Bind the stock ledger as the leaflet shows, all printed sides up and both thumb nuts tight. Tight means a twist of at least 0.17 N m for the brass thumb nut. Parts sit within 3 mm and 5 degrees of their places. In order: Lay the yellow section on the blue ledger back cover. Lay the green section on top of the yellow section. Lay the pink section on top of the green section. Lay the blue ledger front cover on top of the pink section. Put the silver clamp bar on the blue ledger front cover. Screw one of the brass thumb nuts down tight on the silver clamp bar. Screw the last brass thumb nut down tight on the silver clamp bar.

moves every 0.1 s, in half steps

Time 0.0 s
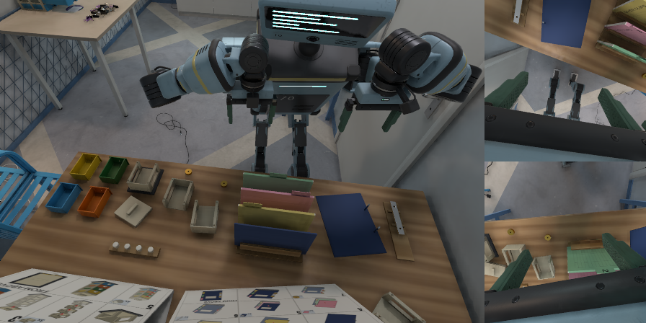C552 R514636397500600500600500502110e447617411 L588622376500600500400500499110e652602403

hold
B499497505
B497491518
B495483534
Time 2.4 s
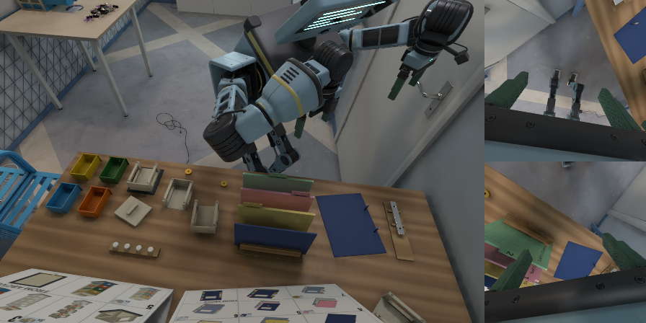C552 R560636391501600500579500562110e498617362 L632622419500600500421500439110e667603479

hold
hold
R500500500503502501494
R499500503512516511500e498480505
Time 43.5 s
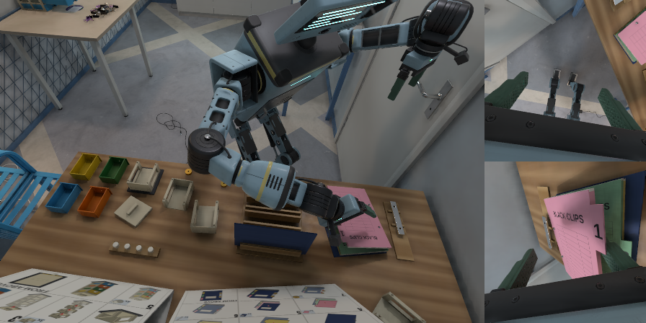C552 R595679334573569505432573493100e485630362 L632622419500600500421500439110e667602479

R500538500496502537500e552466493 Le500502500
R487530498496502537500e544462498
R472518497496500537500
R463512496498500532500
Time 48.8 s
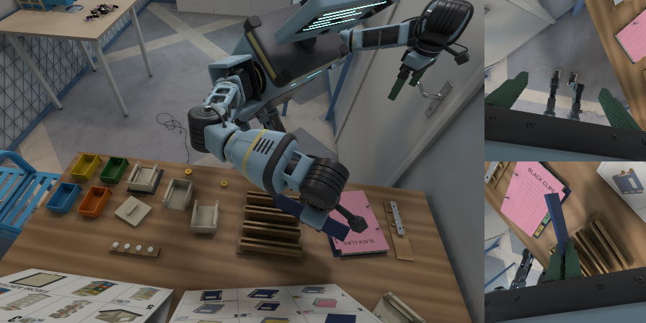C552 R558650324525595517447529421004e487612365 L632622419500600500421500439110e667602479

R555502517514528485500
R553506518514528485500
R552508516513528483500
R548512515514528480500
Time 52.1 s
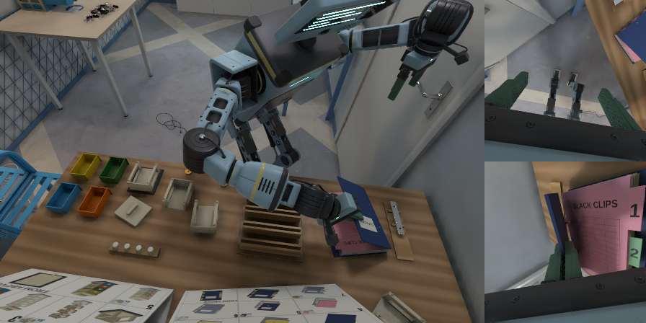C552 R594674335582557507443582494004e480631363 L632622419500600500421500439110e667603479

hold
R502502499500502500514
R502502499500502500512
hold
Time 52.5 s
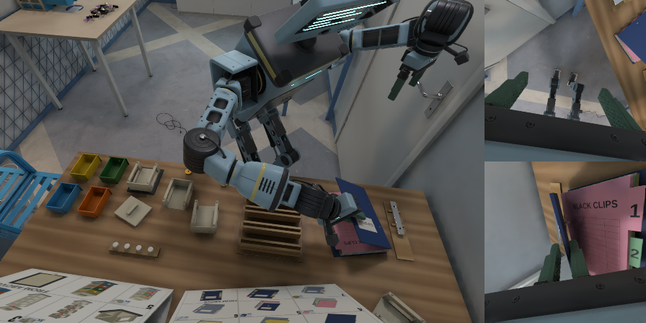C552 R595674335582557506443582494016e480631363 L632622419500600500421500439110e667603479

hold
R500500500500500500522
hold
R497504499500500500540
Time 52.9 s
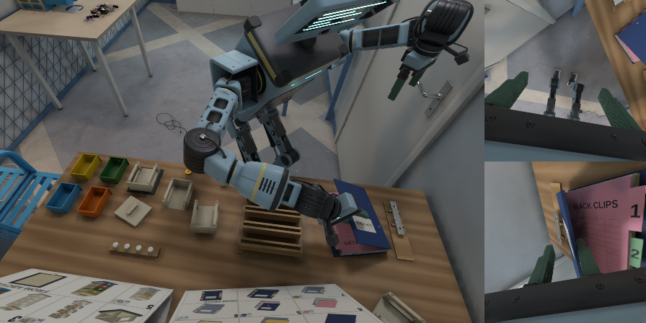C552 R595674335582557506443582494041e480631363 L632622419500600500421500439110e667603479

R496508499500500500528
R497512499499500503537
R503518501499500515500
R507524502497500528524
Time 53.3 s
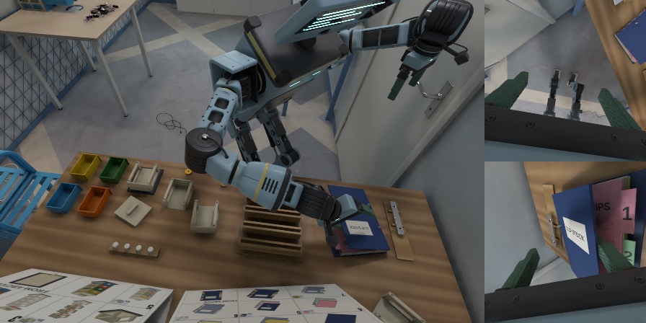C552 R595678335577563506437577494093e482631363 L632622419500600500421500439110e667603479

R507526502497500535500
R502528499496500537500
R491522499496502537500e550456498
R482518498496502537500
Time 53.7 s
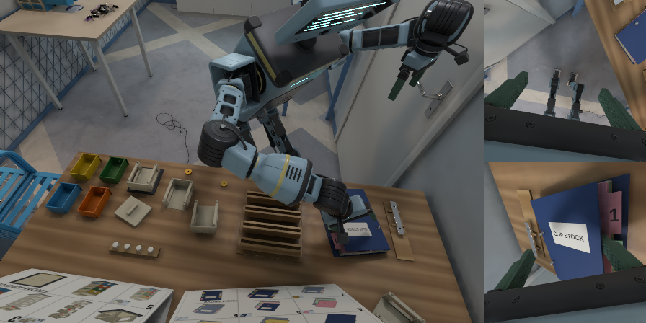C552 R594683335557582503418557492100e492622362 L632622419500600500421500439110e667603479

R478514497497500535500
R480514498498500532500
R487508500498500520500
hold
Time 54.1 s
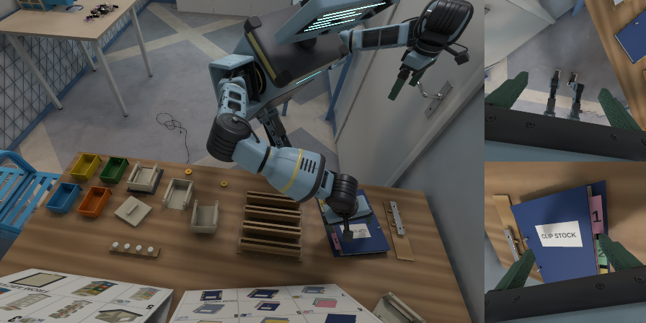C552 R591685334541591502409541492100e499617362 L632622419500600500421500439110e667603478

hold
hold
R500468500
R500436500
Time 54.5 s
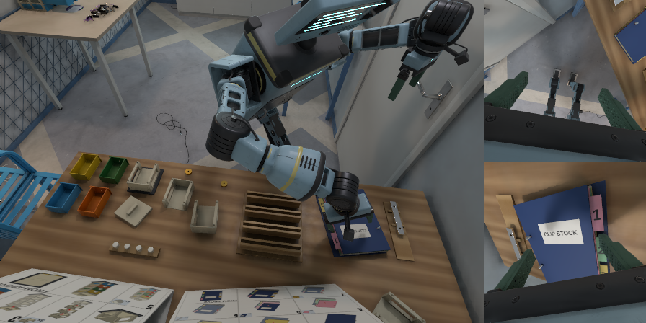C552 R591680334541591502409541492100e498616362 L632622419500600500421500439110e667603478

R500422500
R500424500
R500426500
R502430499
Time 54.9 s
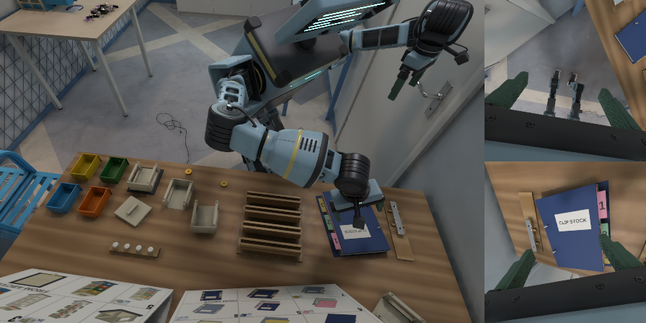C552 R591664334541591502409541492100e497610364 L632622419500600500421500439110e667603478

R502456499
hold
hold
hold
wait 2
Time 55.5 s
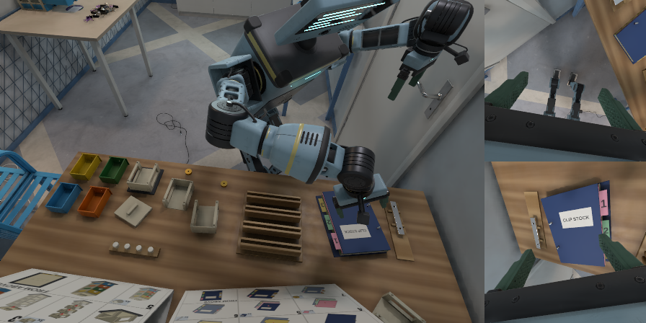C552 R591660334541591502409541492100e498608365 L632622419500600500421500439110e667603478

B499499496
B499498488
B498497480
B496495472
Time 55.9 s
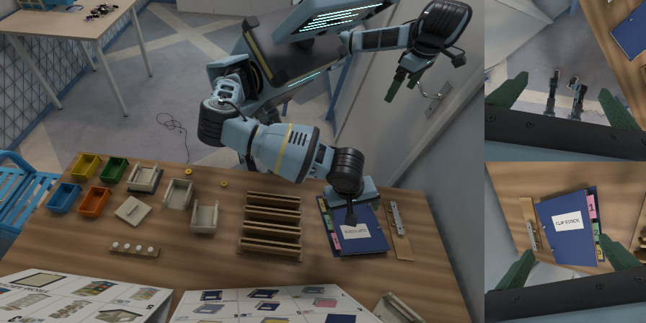C552 R583660332541591500409541496100e492608366 L628622415500600500418500443110e665603474

R498500501 B495493464
B494492457
B493491450
B492490444
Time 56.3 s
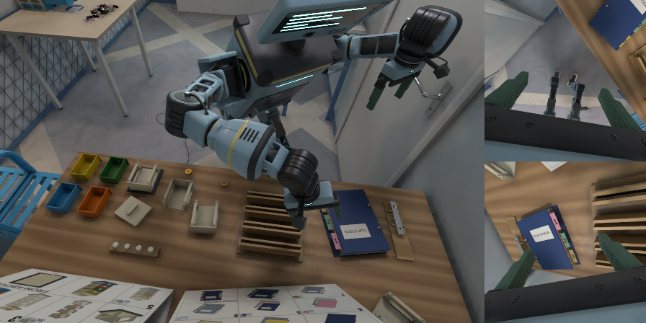C552 R554660328541591495409541508100e472608373 L611622404500600500411500455110e657603459

B491489438
B490489433
B489488428
B489487425
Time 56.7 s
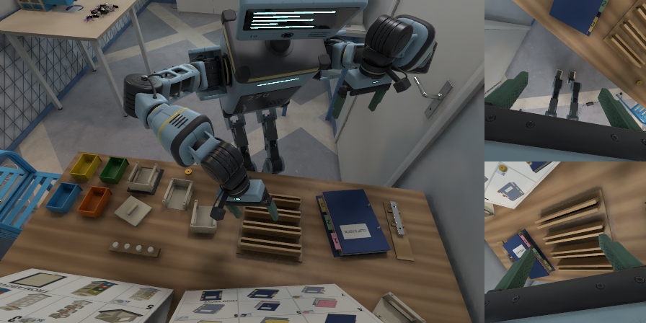C552 R512660330539591486413541527100e441608391 L583622392500600500403500474110e640603437

B489486422
B489486420
B488486418
B488486418
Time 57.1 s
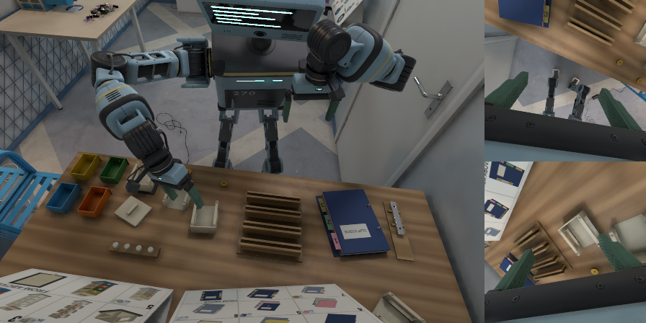C552 R463660343534591477422541548100e410608418 L547622385500600500400500499110e614603415

B488486419
B488487420
B489487422
B489487425
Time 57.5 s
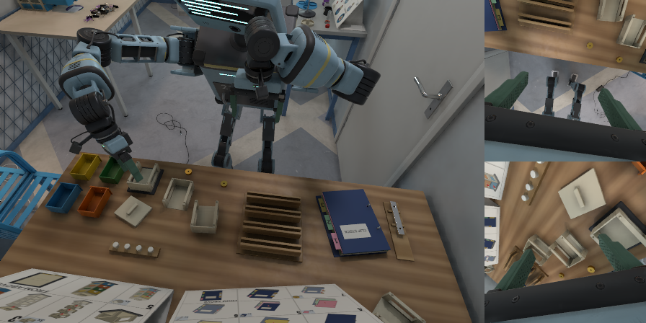C552 R421660367528591469436541565100e387609453 L512622388500600500403500523110e584603400

B490487429
B491488434
B491490439
B492491445
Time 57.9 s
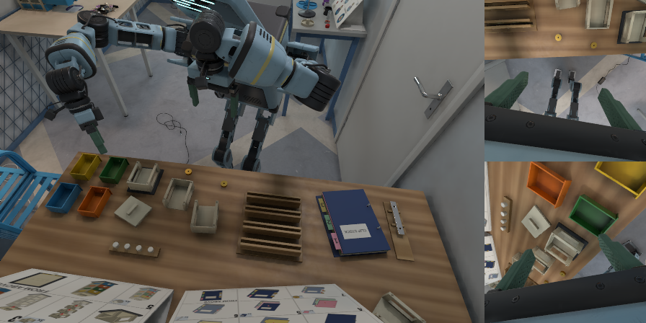C552 R391660393521591465450541576100e375608486 L485622396500600500409500542110e556603394

B493491451
B494492458
B495494465
B497495473
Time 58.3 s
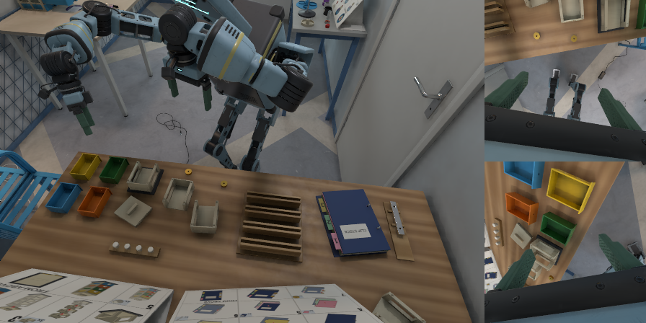C552 R375660413517591462460541582100e370608509 L469622404500600500415500553110e538603393

B498497481
B498498489
hold
hold
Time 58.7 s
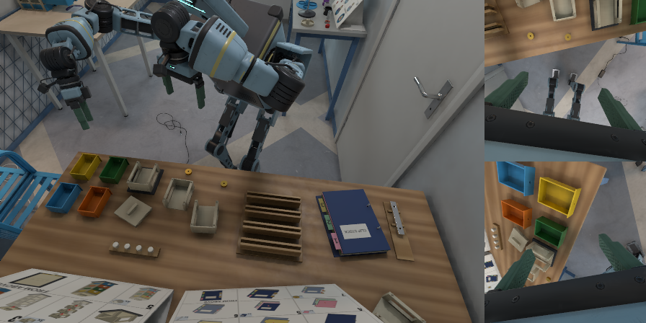C552 R372660418516591462462541583100e370608515 L465622406500600500416500555110e533603393

hold
hold
hold
hold
L540514488510490509494e567504485
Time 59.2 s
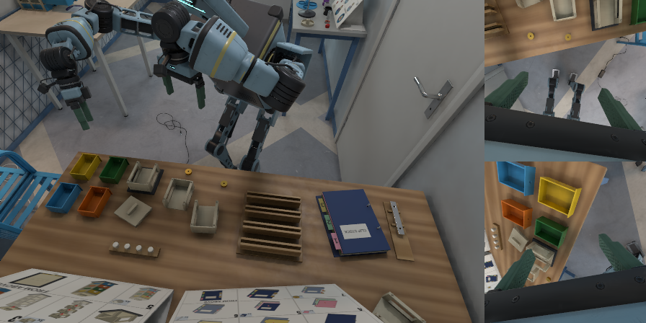C552 R372660417516591462462541583100e370608515 L465622406500600500416500555110e533603393

L579530477520478521488e636512477
L598534472523472524500e656532480
L597534475523472524495e647552490
L591534475523470524500e643558504
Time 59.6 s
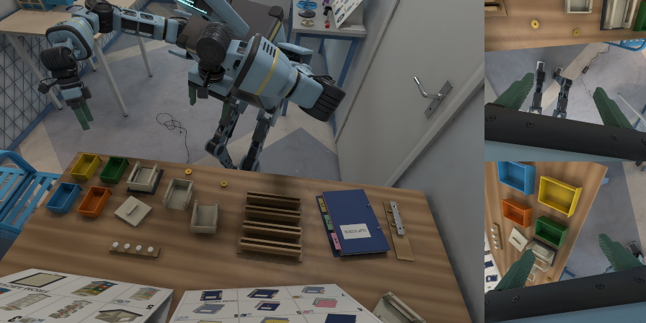C552 R372660417516591462462541583100e370608515 L484629401482597513410478537093e564609389

L590532471522466522494
L593532470522462520500
L595532469520458521494
L593530468517454519500
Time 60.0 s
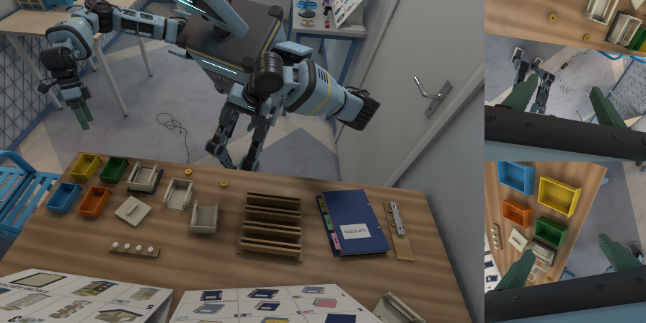C552 R372660417516591462462541583100e370608515 L504636394461590520409459505081e593623396

L592530466519450517494
L593530464518446515500
L595530463517444513494
L596530460517440511500
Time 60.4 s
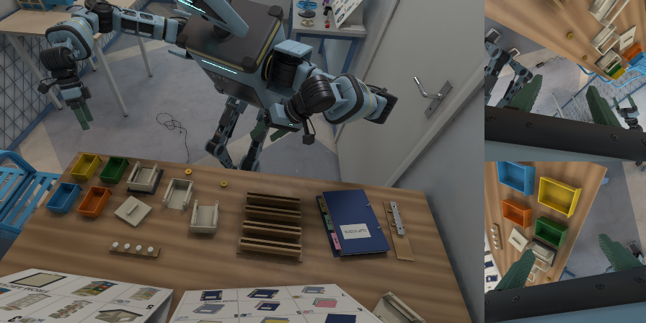C552 R372660417516591462462541583100e370608515 L525643386443582512421451464069e616632415

L596532460518436509495e568526593
L596532460517434507500e551524588
L598532458518434504494e540520579
L600532457520432502500e532514574
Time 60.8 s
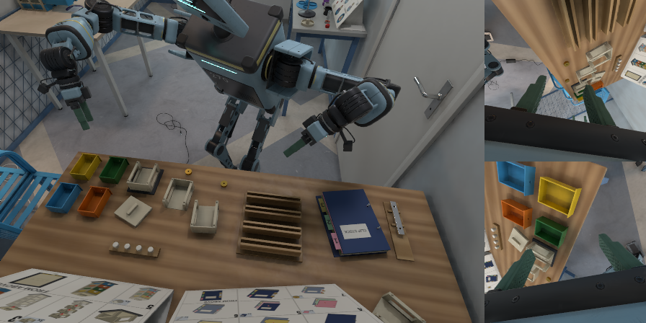C552 R372660417516591462462541583100e370609515 L546650377437578493452455425058e628637434

L601532457519430500494e525508566
L602532458518430498500e516502554
L602532458520432495494e512498542
L603534460521432495500e509494531
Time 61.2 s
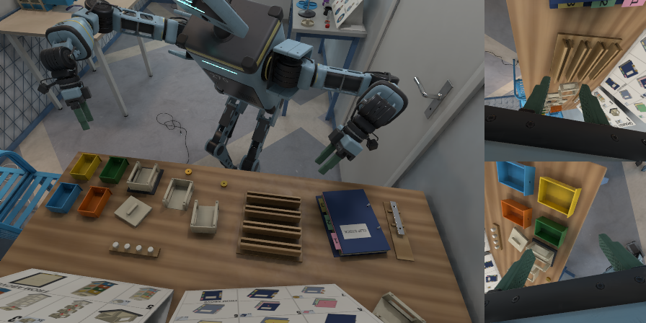C552 R372660417516591462462541583100e370609515 L569657368447581474498468405046e632638447

L605534460523432494500e505486520
L606534459523434494500e502486506
L605534462525434492500e499486496
L604534464525436492500e496484482
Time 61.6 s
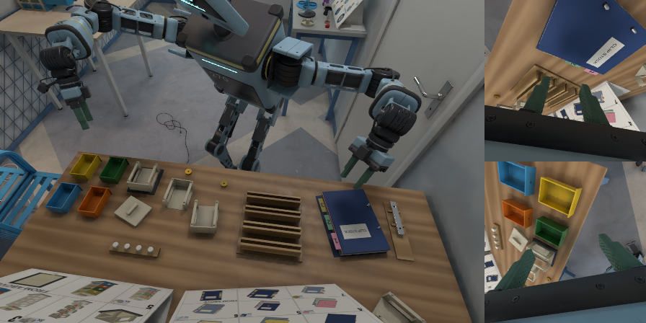C552 R372660417516591462462541583100e370608515 L592664359466588467545484412046e633635449

L602536465526438491500e492488471
L602534465526438491500e490486463
L603540467528440490500e484494448
L601538467530440490500
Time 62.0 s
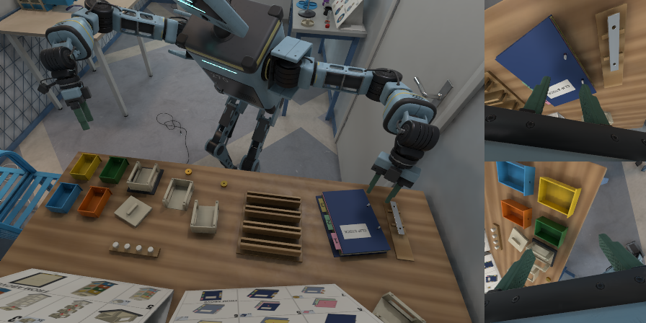C552 R372660417516591462462541583100e370608515 L615672352486596475580496440046e631633441

L595542469532440489500
L582546474535440490500
L564544482533442491500
L533528491521464493500
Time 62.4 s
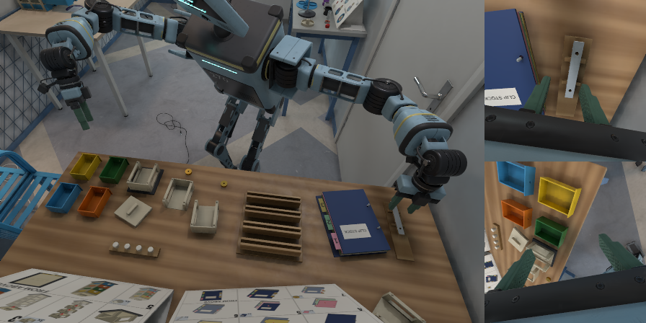C552 R372660417516591462462541583100e370608515 L633682346499600497598501481046e623633425

L509510497
hold
hold
hold
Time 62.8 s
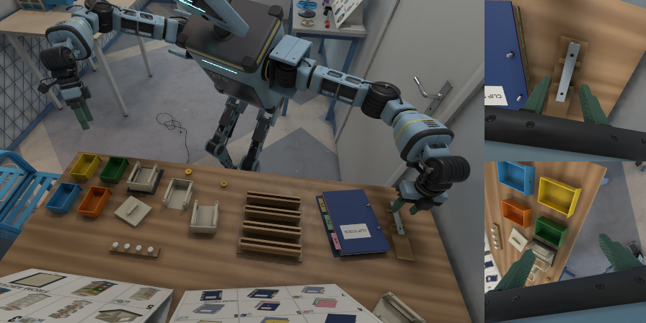C552 R372660417516591462462541583100e370608515 L635683346500600500599500486046e622633422

hold
L497500499
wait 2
L499500498
hold
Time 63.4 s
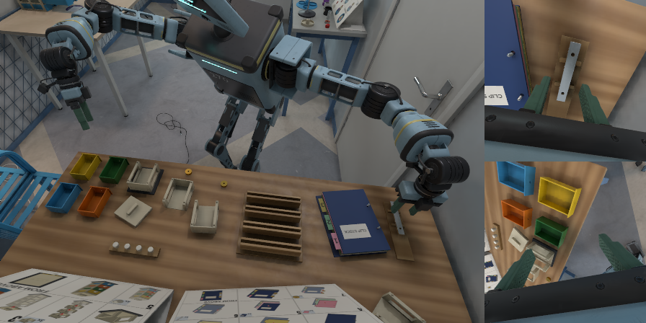C552 R372660417516591462462541583100e370608515 L634683346500600500599500486046e622634422

hold
L504524501501500502486
L507546502
L507550502
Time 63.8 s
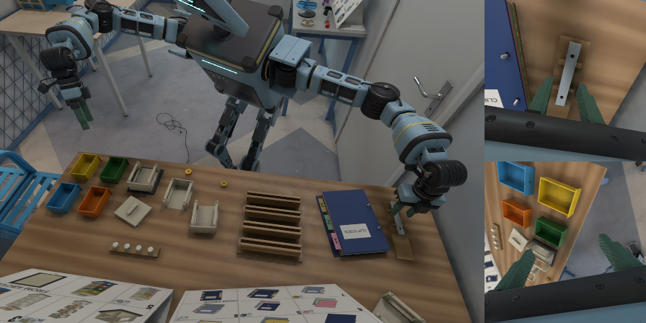C552 R372660417516591462462541583100e370608515 L635688346499600500599501486032e621634422

L503538501498498501500
L500524500
L500514500
hold
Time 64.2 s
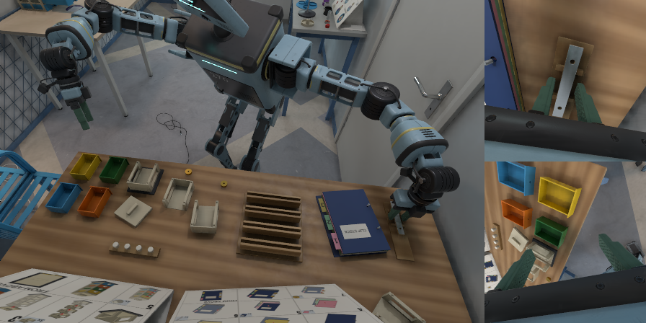C552 R372660417516591462462541583100e370608515 L635695346499600500599501487032e622634422

hold
L500500500500500500468
hold
hold
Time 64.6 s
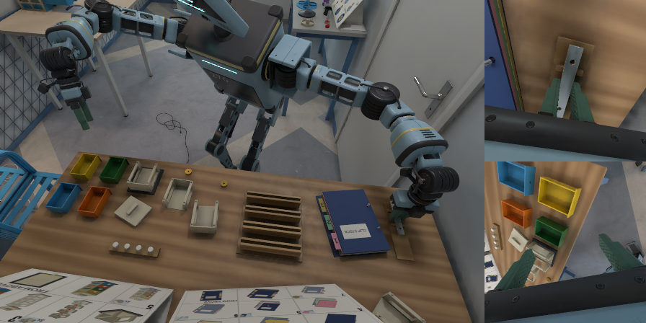C552 R372660417516591462462541583100e370608515 L635695346499600500599501487017e622634422

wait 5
L501500502
hold
hold
hold
